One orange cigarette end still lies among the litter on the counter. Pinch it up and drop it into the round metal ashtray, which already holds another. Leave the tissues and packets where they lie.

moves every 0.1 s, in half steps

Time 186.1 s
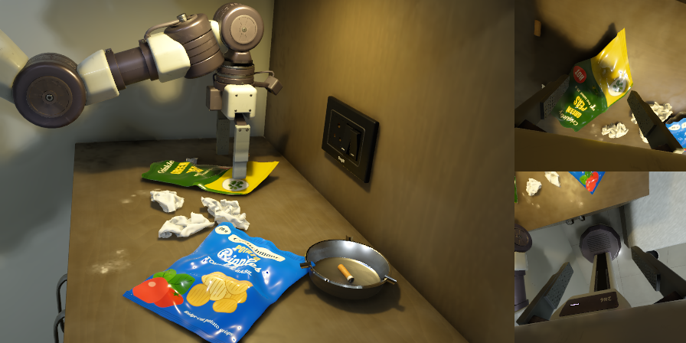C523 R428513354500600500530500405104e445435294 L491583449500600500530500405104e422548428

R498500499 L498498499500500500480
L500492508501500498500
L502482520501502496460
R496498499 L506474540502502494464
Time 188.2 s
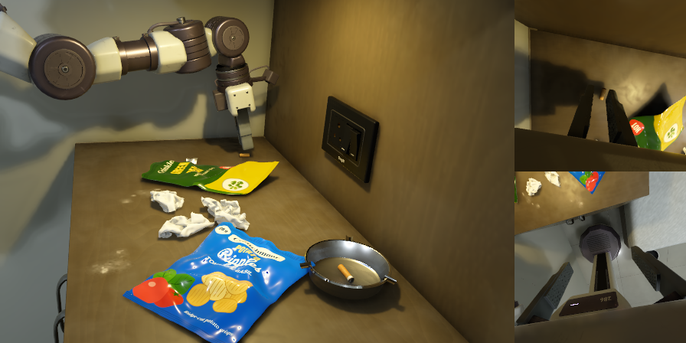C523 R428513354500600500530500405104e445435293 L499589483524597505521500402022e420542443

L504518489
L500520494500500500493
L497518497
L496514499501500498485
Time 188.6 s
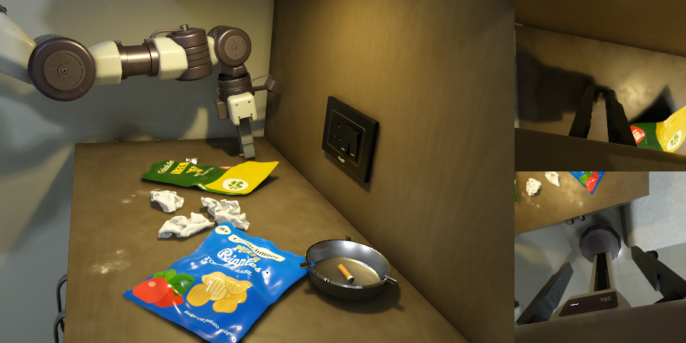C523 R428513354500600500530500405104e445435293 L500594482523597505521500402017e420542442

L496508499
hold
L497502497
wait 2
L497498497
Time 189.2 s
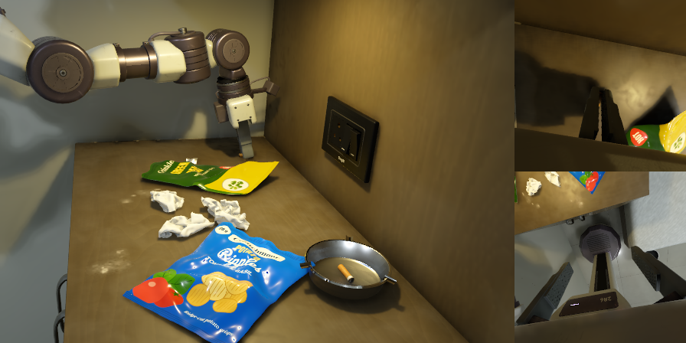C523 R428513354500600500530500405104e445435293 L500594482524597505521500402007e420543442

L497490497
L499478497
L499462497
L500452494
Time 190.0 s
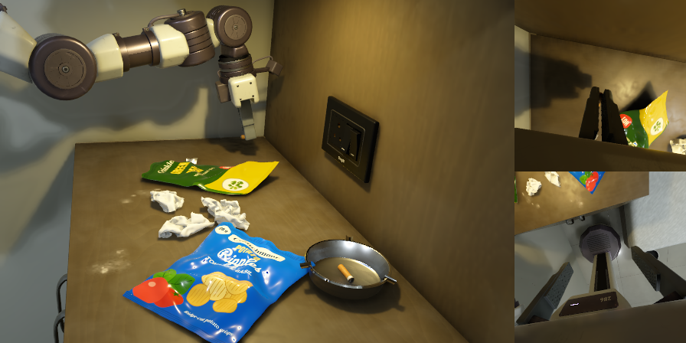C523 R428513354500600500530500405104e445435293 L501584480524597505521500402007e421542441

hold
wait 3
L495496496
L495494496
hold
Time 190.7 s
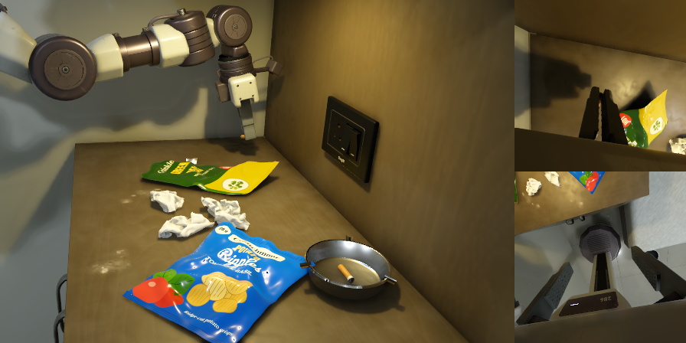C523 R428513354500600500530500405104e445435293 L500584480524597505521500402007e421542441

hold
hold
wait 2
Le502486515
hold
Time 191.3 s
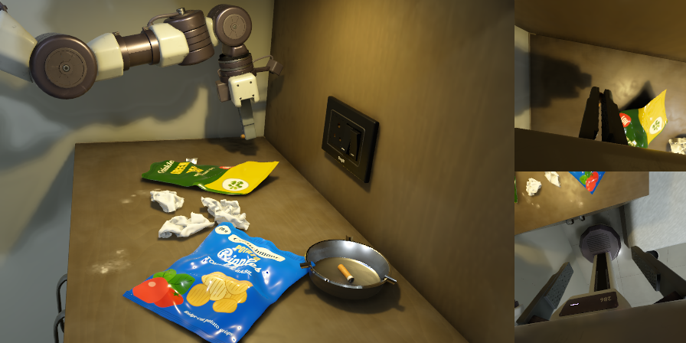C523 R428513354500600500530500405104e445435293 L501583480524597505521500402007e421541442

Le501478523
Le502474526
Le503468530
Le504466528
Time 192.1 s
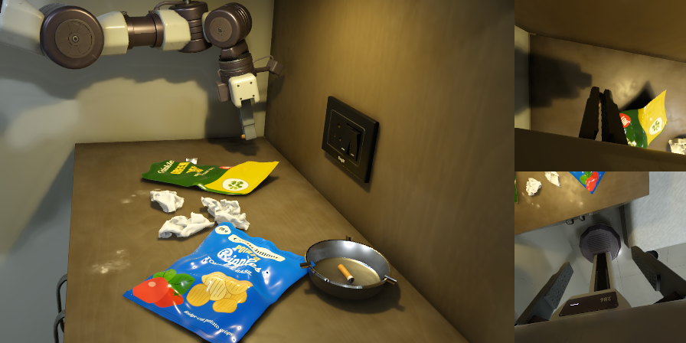C523 R428513354500600500530500405104e445435293 L501583479524597505521500402007e421531451

L508488456497504497500
L514484429495506494500
L518482409496508492500
L522482396496508492500
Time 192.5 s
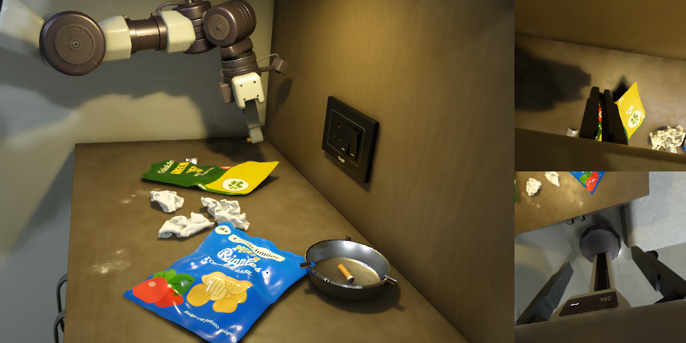C523 R428513354500600500530500405104e444435293 L504581466528596502517497402007e424533446

L525484388496510492500
L523484386496510492500
L524486384494508492500
L523490386494508492500
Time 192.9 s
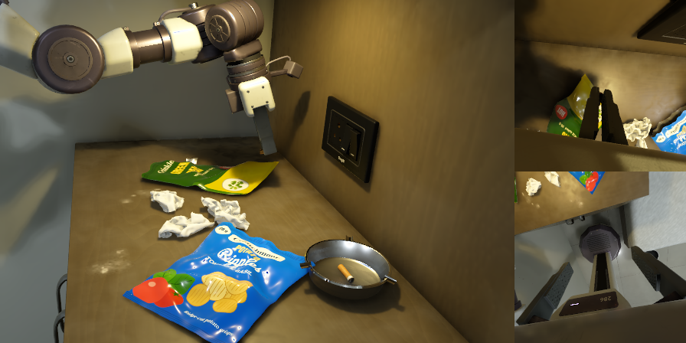C523 R428513354500600500530500405104e444435293 L510578443534594497511493401007e427538432

L525490386496508492500
L523492386496508492500
L523494388496508492500
L525498386496508492500
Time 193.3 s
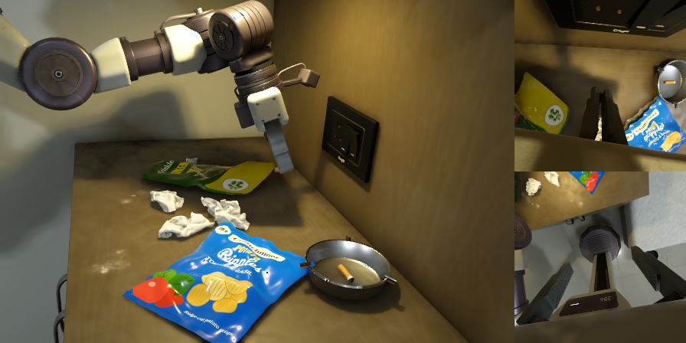C523 R428513353500600500530500405104e444435293 L516577421538592493505491401007e429541421

L525498386496508492500
L525502386494508492500
L525504388494508492500
L525508388494510492500
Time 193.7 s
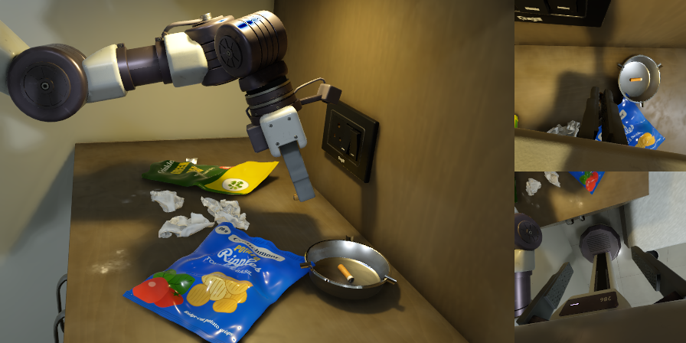C523 R428513353500600500530500405104e444435293 L522578399542590489500488401007e430541413

L525510393495510490500
L524512403495508490500
L521512414496508492500
L515510438498506493500
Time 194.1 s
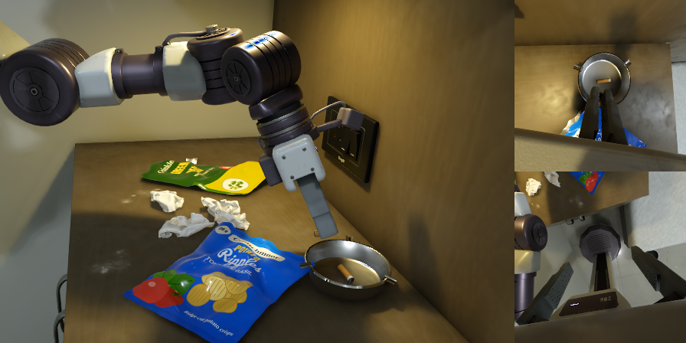C523 R428513353500600500530500405104e444435293 L527581380545588484493485401007e431540407

L509506459497504495500
L504502480
hold
L497498501
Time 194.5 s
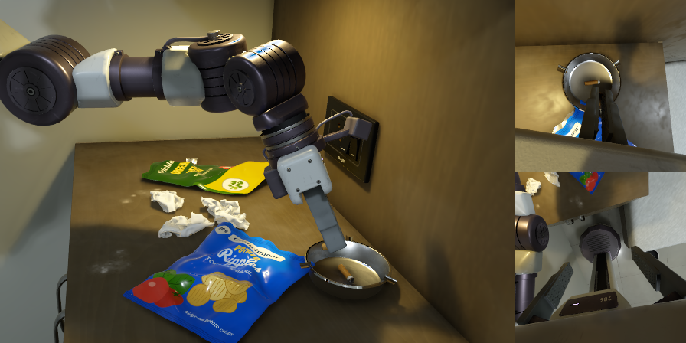C523 R428513353500600500530500405104e444435293 L528582376547587482492485402007e431539404

hold
hold
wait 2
L494498505
hold
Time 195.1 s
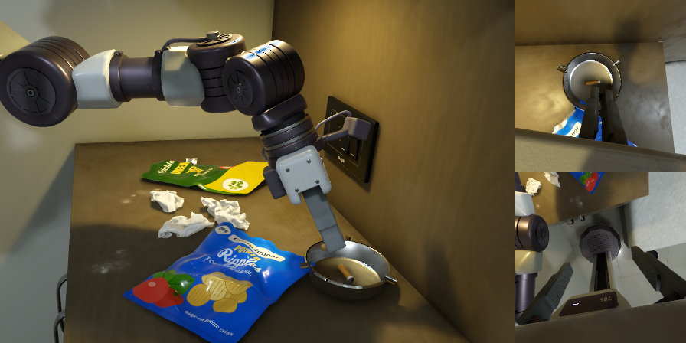C523 R428513353500600500530500405104e444435293 L528582376547587482492485402007e431539405

hold
hold
L499508502
L503518503
L501522503
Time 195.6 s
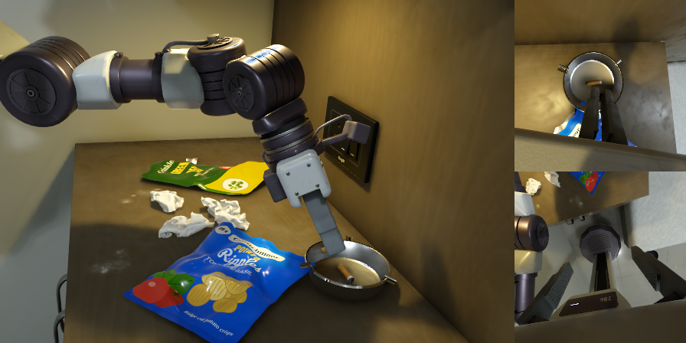C523 R428513353500600500530500405104e444435293 L529584376547587482492484402007e431539405

L499518502500500500511
L496510501
L496504501
L496498501
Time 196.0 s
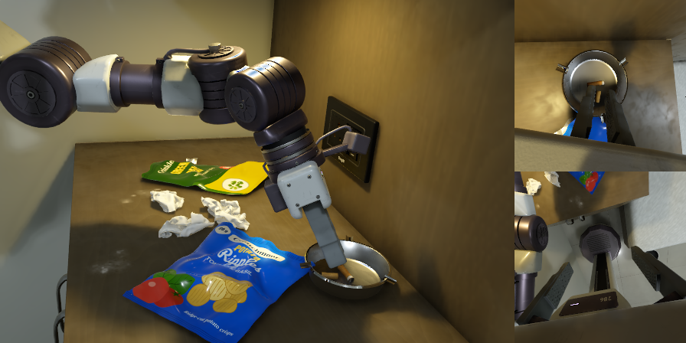C523 R428513353500600500530500405104e444435293 L529587376546587482492485402018e431540405

L496494501
L493482502
L489468503500500500514
L480450504
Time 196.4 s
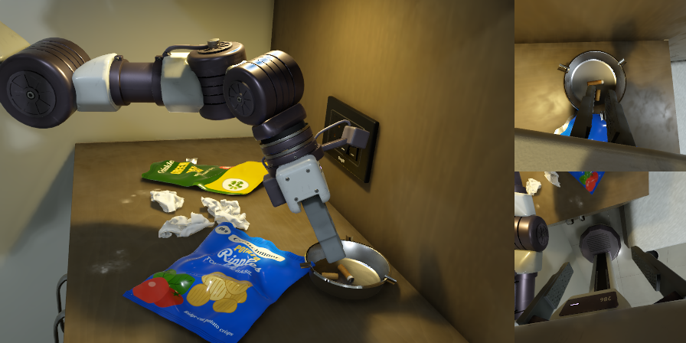C523 R428513353500600500530500405104e444435293 L528584377547587482492485402021e431540405

L474442504e500498500
L480458504e509482511
L491478503500500500500e515468526
Le519460533
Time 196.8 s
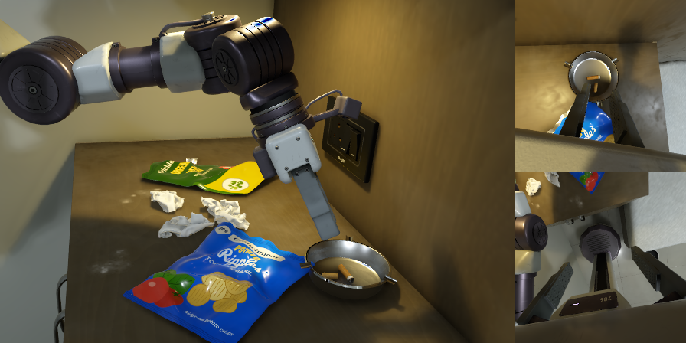C523 R428513353500600500530500405104e445435293 L525576377547587483492485401032e432538406

Le519458533
Le518456531
Le516454528
Le515454526
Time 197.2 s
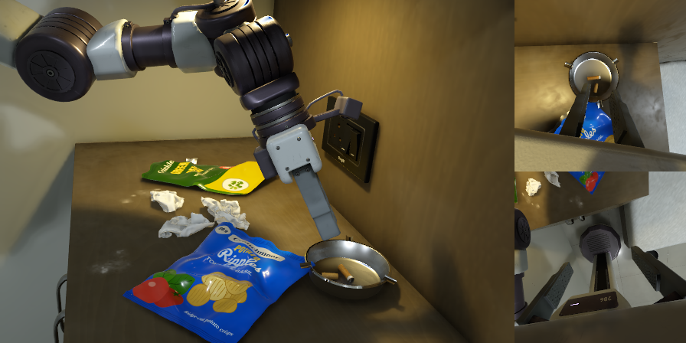C523 R428513353500600500530500405104e444435293 L525576377547587483492485401032e435531412

Le512458521
Le511458518
Le510458516
Le510458514
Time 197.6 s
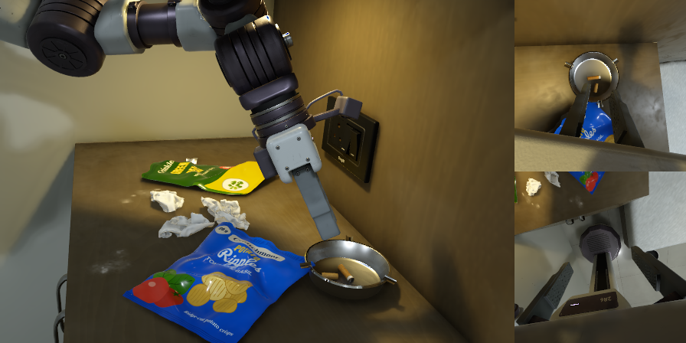C523 R428513353500600500530500405104e445435293 L525576377547587483492485402032e437523416

Le509458511
Le508460509
Le506460506
Le508460502
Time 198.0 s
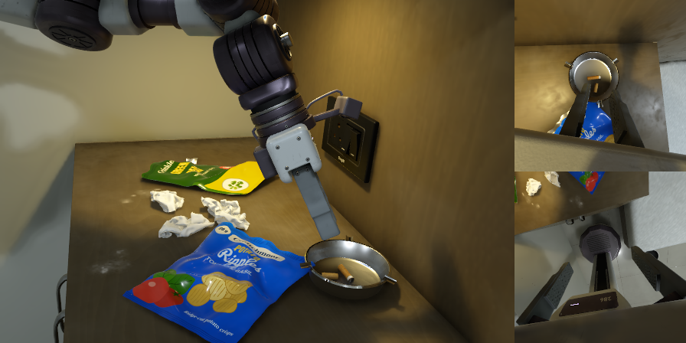C523 R428513353500600500530500405104e445435293 L525576377547587483492485402032e438516419

L495496503500500500514e507460504
L475474505e499470529
L450448507500500500528e491480554
L440442510e488488557
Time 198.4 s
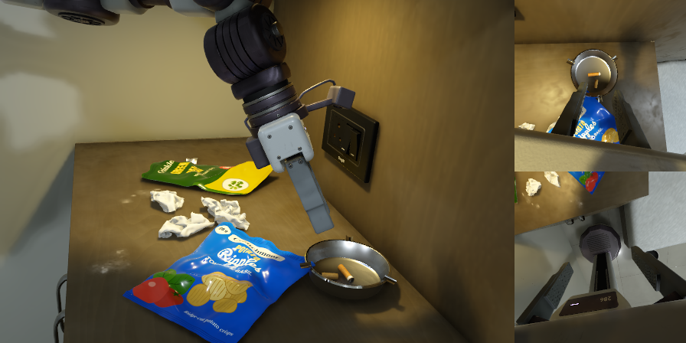C523 R428513353500600500530500405104e445435293 L521572378547587483492485401047e438509425

L444458510e491492541
L465480506
L485492502
hold
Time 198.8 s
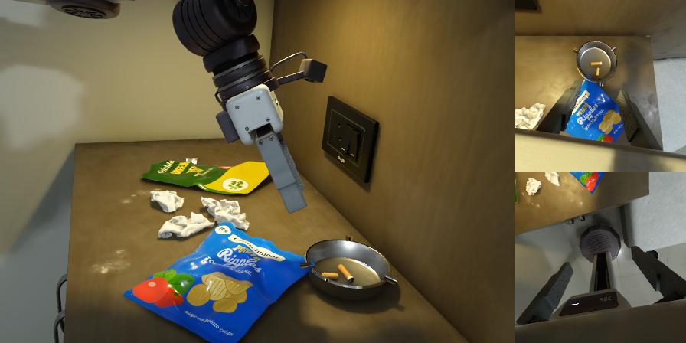C523 R428513353500600500530500405104e445435293 L514566379547587483492485401060e437508431

hold
hold
hold
hold
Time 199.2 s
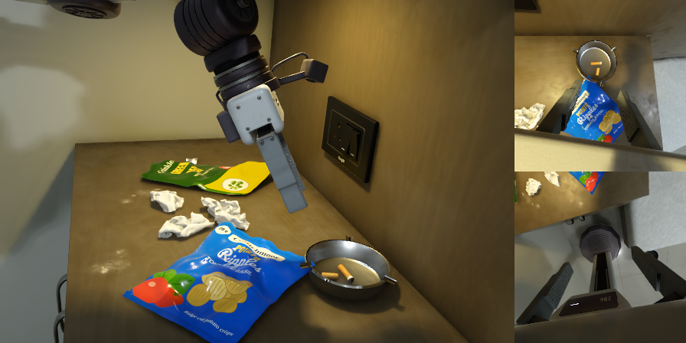C523 R428513353500600500530500405104e444435293 L514566379547587483492485401060e437508431

hold
hold
hold
hold
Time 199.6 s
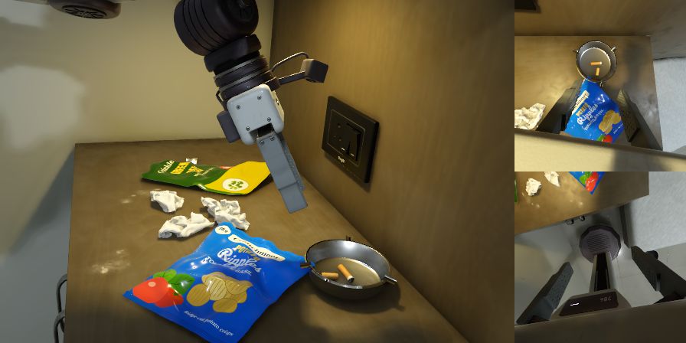C523 R428513353500600500530500405104e444435293 L514566379547587483492485401060e437508431

done
